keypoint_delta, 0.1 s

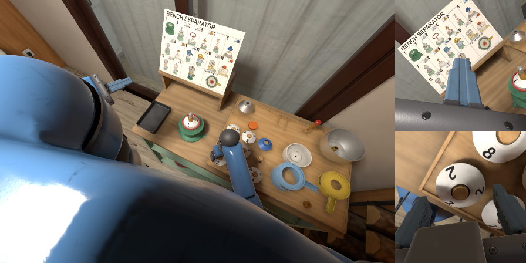R 123 776 244, 0 100 0, 95 0 30, 86. L -235 399 383, 71 21 67, 39 67 -63, 0. Base. Camera 852, 0 90 44, 100 0 0

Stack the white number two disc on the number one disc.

R500509501 L500500500501503498498497503 B500500500
